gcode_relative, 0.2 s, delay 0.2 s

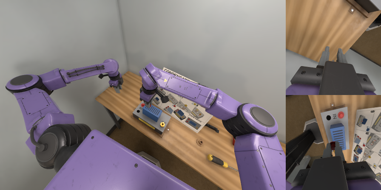R 384 133 229, -1 -1 -100, 99 -14 0, 14. L 443 398 148, 1 -1 -100, -97 -23 -1, 26. Base. Camera 117 34 689, 54 27 -80, 45 -89 0

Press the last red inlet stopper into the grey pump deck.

T1 G91 G1 X0.2 Y17.3 Z-40.0 A0.0 B0.1 C0.2 S0.3
